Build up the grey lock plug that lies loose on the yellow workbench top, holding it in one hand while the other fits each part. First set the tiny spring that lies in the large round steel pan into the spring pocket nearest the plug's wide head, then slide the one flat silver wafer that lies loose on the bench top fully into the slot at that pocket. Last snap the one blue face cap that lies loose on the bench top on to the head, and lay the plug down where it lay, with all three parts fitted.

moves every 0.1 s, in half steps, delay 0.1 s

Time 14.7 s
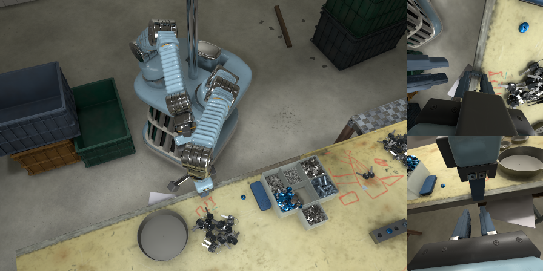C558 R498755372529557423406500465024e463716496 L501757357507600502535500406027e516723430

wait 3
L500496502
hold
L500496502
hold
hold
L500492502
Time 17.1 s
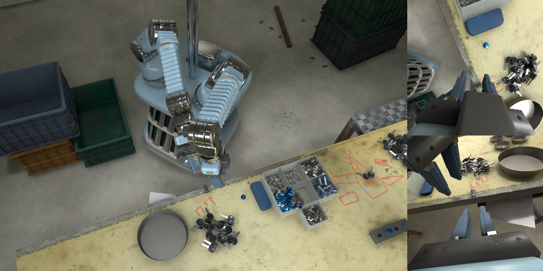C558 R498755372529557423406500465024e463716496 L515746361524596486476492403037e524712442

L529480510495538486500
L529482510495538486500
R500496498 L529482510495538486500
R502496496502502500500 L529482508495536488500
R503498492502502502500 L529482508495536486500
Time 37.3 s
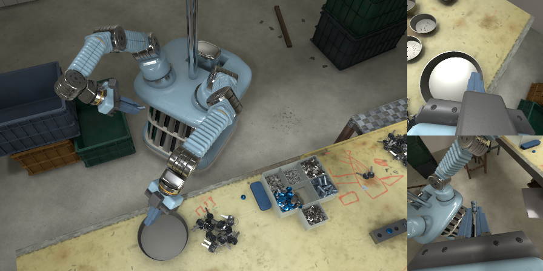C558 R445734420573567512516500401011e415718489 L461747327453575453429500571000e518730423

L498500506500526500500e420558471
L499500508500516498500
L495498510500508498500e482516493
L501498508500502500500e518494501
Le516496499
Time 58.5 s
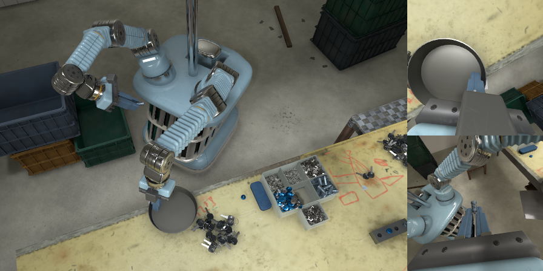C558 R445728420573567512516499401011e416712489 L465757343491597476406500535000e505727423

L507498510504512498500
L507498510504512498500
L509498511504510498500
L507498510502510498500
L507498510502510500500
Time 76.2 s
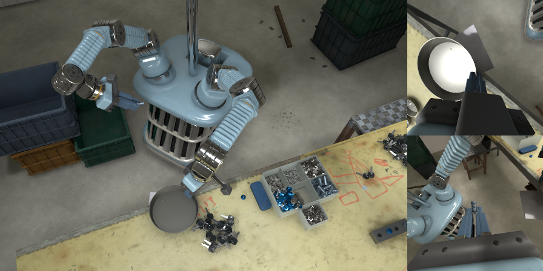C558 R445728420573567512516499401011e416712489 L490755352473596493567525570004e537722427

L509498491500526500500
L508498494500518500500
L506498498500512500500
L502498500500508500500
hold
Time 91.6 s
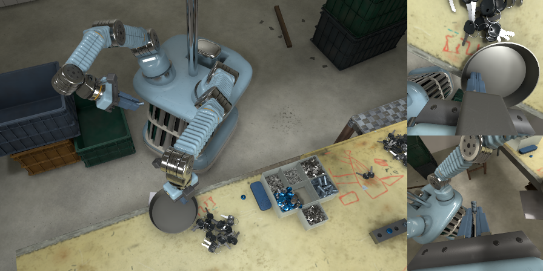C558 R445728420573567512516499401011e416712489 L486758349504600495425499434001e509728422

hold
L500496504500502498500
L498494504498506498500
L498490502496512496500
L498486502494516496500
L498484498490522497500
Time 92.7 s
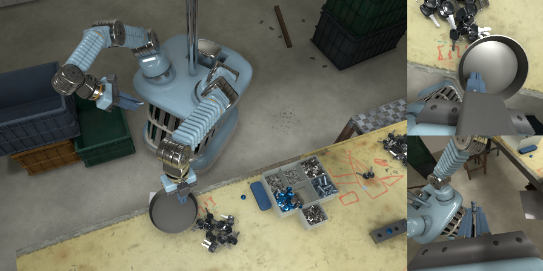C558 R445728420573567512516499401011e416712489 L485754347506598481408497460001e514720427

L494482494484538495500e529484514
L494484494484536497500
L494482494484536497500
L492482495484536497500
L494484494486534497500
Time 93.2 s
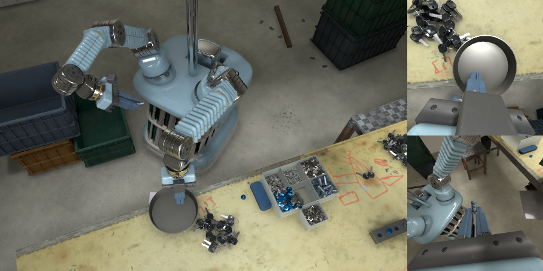C558 R445728420573567512516499401011e416712489 L483751345501594467400498491001e521715431

L494486496486530497500
L496490498490522497500
L498490500494512498500
hold
hold
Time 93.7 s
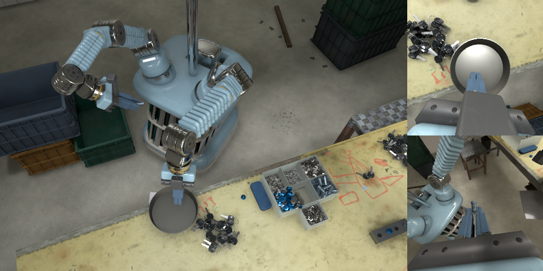C558 R445728420573567512516499401011e416712489 L482749344496591460400500510001e526712434

L498496502500500500500
hold
hold
hold
L500492504496504500500
L498488504490508503500
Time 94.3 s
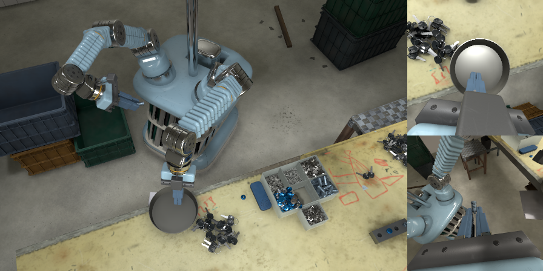C558 R445728420573567512516499401011e416712489 L482749344496591460401500510001e525712434

L498478506480514505500
L496470506474518508500
L495464510471522510500
L493462510469524510500
L493462510467526510500
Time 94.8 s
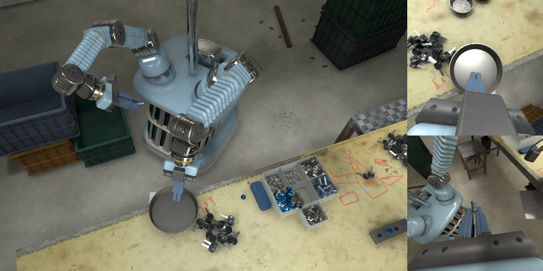C558 R445728420573567512516499401011e416712489 L481744345485582445403498524001e533707442

L493460510467526510500
L495462510469524510500
L495464510469524510500
L495468508472520508500
L496476506480514507500
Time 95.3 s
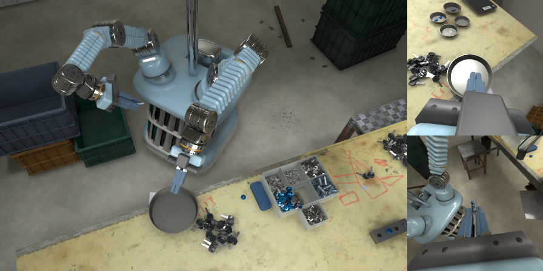C558 R445728420573567512516499401011e416713489 L480736347466563430410499544001e541700456

L496484506488508505500
L500492504
hold
hold
hold
L495490514498504500500
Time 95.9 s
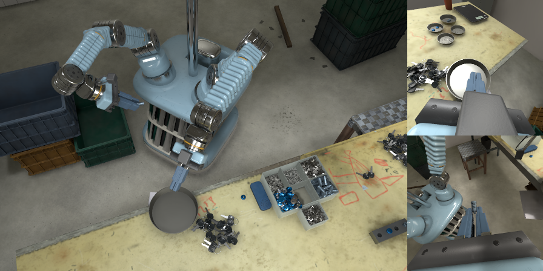C558 R445728420573567512516499401011e416713489 L479733347461557428412500548001e542699460

L492484531496508502500
L483474555492514506500
L479466575491520509500
L474460590491524511500
L472458594489526511500
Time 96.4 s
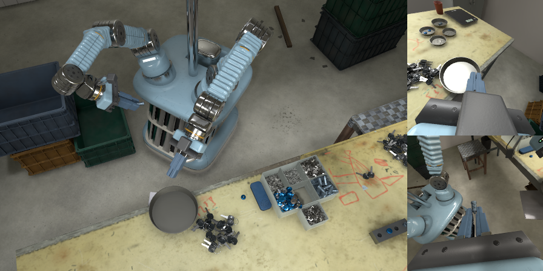C558 R445728420573567512516499401011e416713489 L476729358451552430418499557001e542695469

L472458596489526511500
L472456598487528511500
L472456598489528511500
L472458598489528511500
L472460598489526513500
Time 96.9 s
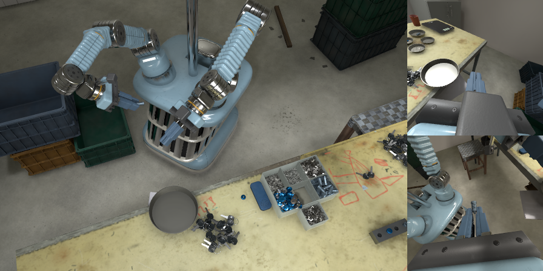C558 R445728420573567512516499401011e416713489 L470719381432540438432499573001e543692489

L472464596489528513500
L472470590489530515500
L471480582489532519500e535514522
L473488574489532523500
L472492570490532525500
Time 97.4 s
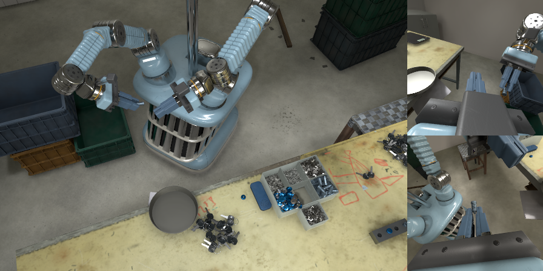C558 R445728420573567512516499401011e416713489 L463713402415525453451499587001e551695500

L472494568490534525500
L472496568490534525500
L474498564489532523500
L476500560491528521500
L479502543493520516500
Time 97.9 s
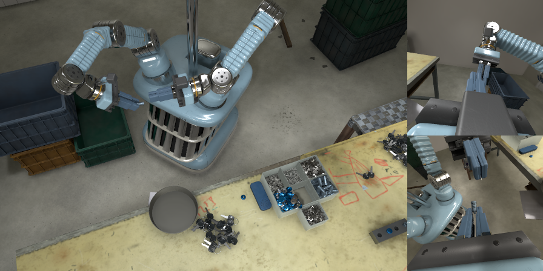C558 R445728420573567512516499401011e416713489 L457713418403503476476499597001e558697498

L482506527495514510500
L481510513
L480514505
L482514501
L486512499
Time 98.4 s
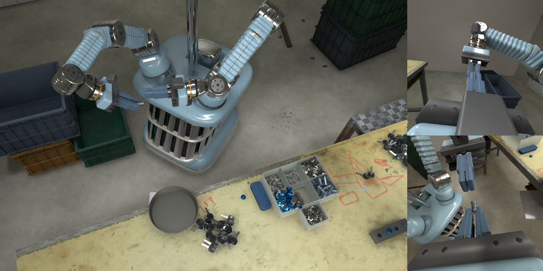C558 R445728420573567512516499401011e416713489 L453715422401497484484501599001e557697494

L490508501
L494502502
hold
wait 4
L498500500
L496502500
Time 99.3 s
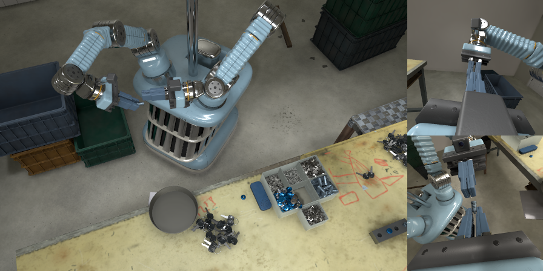C558 R445728420573567512516499401011e416713489 L451717422401497484484501599001e556697492

L494506500
L494508502
L494510502
L496508502
L498504502
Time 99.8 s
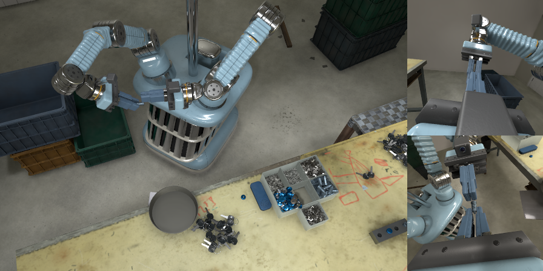C558 R445728420573567512516499401011e416713489 L450719421401497484484501599001e555696491

L500502502
L500502502
hold
hold
hold
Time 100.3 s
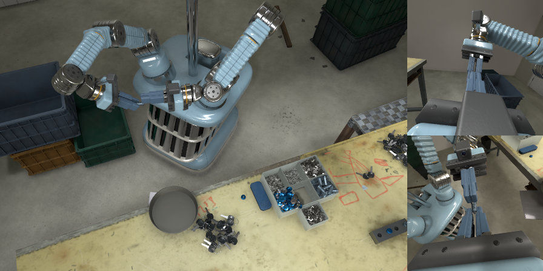C558 R445728420573567512516499401011e416713489 L450721421401497484484501599001e555696490

hold
hold
hold
L500498504
hold
L500498504
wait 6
L500498502500500498500
L500498502502500494500
L498498502501500490500
L498496502501500490500
hold
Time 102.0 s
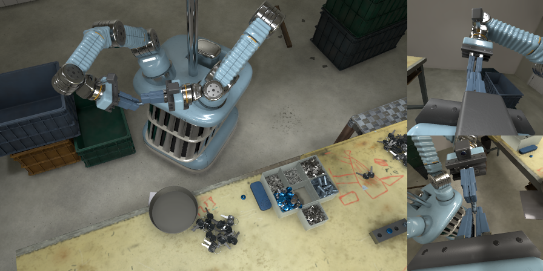C558 R445728420573567512516499401011e416713489 L450721422401500484484500599001e555696491

L500498502
hold
hold
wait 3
L498498504
hold
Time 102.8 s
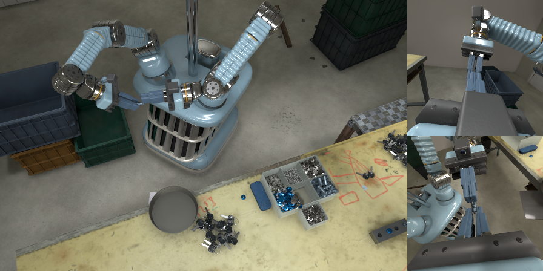C558 R445729420573567512516499401011e416713489 L450721422401503484484501599001e555696491

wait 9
L500496502
hold
hold
hold
hold
hold
L500498502
hold
hold
hold
L500498500
L500498500500500498500
hold
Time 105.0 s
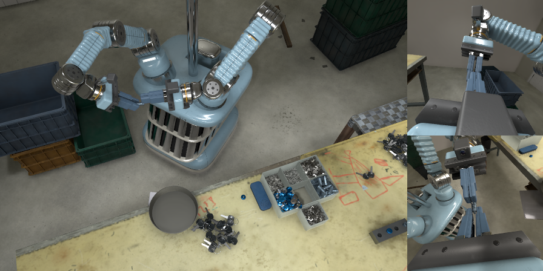C558 R445729420573567512516499401011e416713489 L450721422401503484484501599001e555696491

hold
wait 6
L500498502
hold
hold
L500500502
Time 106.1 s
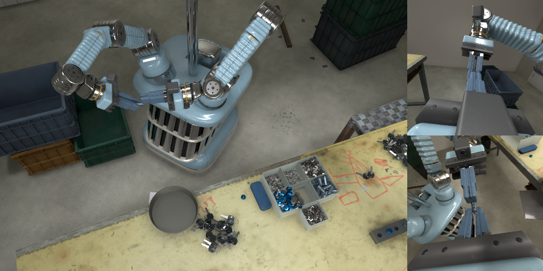C558 R445729420573567512516499401011e416713489 L450722421401503484484501599001e555696491

hold
hold
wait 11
L498496502
hold
hold
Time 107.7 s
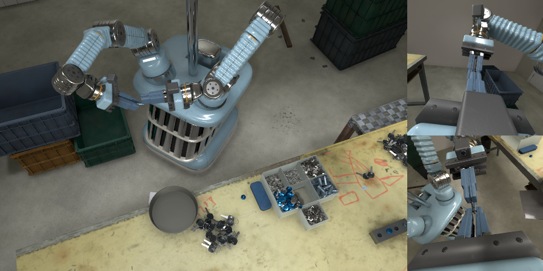C558 R445728420573567512516499401011e416713489 L450722421401503484484500599001e555696491

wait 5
L500496504
hold
hold
L500498502
hold
L500500502
hold
hold
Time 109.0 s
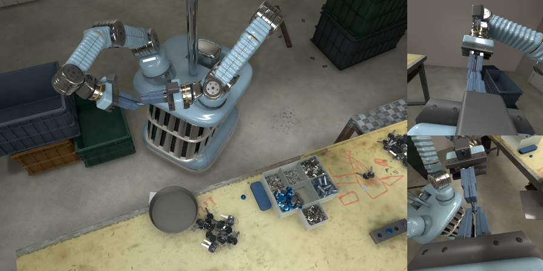C558 R445729420573567512516499401011e416713489 L450722422401503484484501599001e555696491

hold
L498498502
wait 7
L498498502
hold
hold
hold
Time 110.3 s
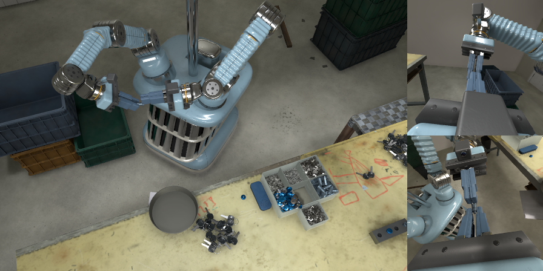C558 R445728420573567512516499401011e416713489 L450722422401503484484501599001e555696491

hold
hold
hold
hold
hold
hold
hold
hold
L500498502
hold
hold
hold
hold
hold
hold
hold
hold
L500498504
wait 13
L500500502
hold
hold
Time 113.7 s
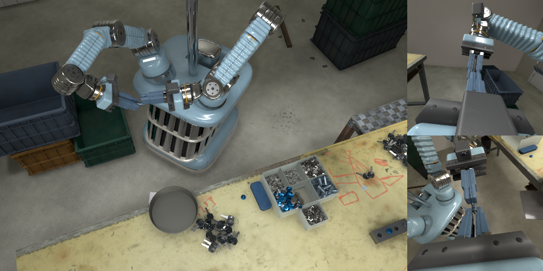C558 R445729420573567512516499401011e416713489 L450723422401503484484501599001e555696491

hold
hold
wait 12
L500498504
hold
hold
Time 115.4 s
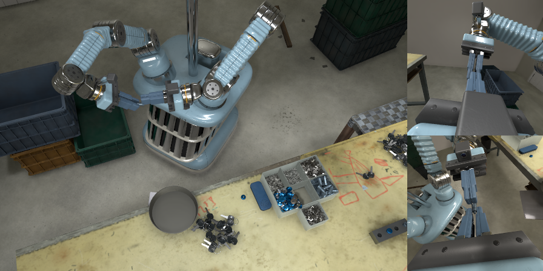C558 R446729420573567512516499401011e416713489 L450723422401503484484501599001e555696491

hold
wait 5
L502496502500500500508
hold
hold
hold
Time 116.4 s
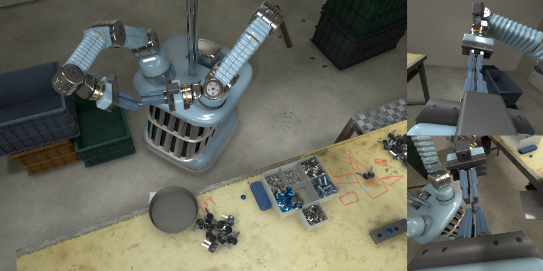C558 R445728420573567512516499401011e416713489 L450723422401503484484501599008e555696491

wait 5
L498498504
hold
hold
hold
hold
L502494502
L504490502
L510484503
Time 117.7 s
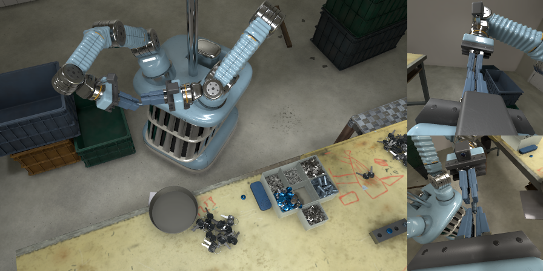C558 R445728420573567512516499401011e416713489 L450723422401503484484501599008e555696491

L514480505
L518480507
L518482507
L514488505
hold
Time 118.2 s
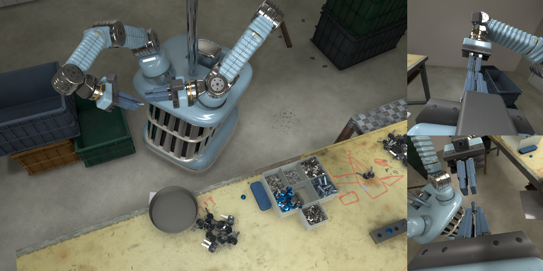C558 R445728420573567512516499401011e416713489 L454719423401503484484501599008e557697495

hold
hold
hold
L512494497498502496509
L526490492497504492500
L549486481493508486500
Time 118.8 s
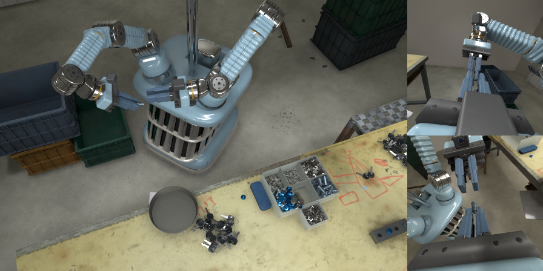C558 R445728420573567512516499401011e416713489 L456718422401505485485502599017e558697495

L560488470491512481500
L561502450488516475500
L552520435486518471500
L541536421486520469500
L535540418484520467500
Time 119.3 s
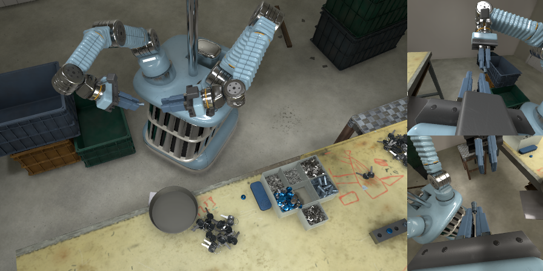C558 R445728420573567512516499401011e416713489 L469720411403522495497512599017e555696490

L531542414484520467500
L531542414484520467500
L533544414484520467500
L533542414484520467500
L533542414484518467500
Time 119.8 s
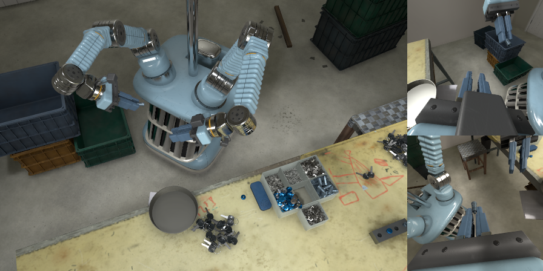C558 R445728420573567512516499401011e416713489 L477731390413548507519522595017e543696467

L531542412484518467500
L531540414484518469500
L529538416486518471500
L525534426486516475500
L520532433489514477500
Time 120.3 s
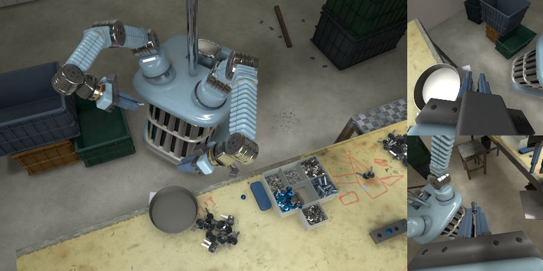C558 R445728420573567512516499401011e416712489 L485741368430570512540526588017e532706444

L512530443489512481500
L507530451491508485500
L502528468493506490500
L501528482498502494500
L497526492
